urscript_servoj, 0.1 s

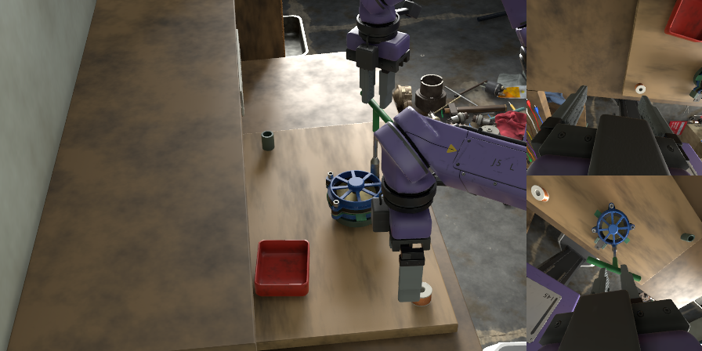R joints 157 28 51 103 -3 -102 28, 410 -111 246, 0 0 -100, 82 -57 0, 24. L joints 170 48 30 114 -14 -103 70, 409 261 206, 0 0 -100, 0 -100 0, 94. Torso joints 607. Base. Camera 538 1027 982, 6 -78 -62, -100 -1 -7
servoj([2.7474, 0.4948, 0.8945, 1.8064, -0.0534, -1.7870, 0.4898]) # right
rq_move(189) # right
servoj([2.9586, 0.8301, 0.5312, 1.9937, -0.2434, -1.8027, 1.2252]) # left
rq_move(0) # left
set_torso([0.607])
set_base([0.000, 0.000, 0.0000])

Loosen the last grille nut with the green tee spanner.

servoj([2.7771, 0.4781, 0.8622, 1.8104, -0.0370, -1.7651, 1.0610]) # right
servoj([2.9607, 0.8314, 0.5305, 1.9946, -0.2432, -1.8036, 1.2255]) # left
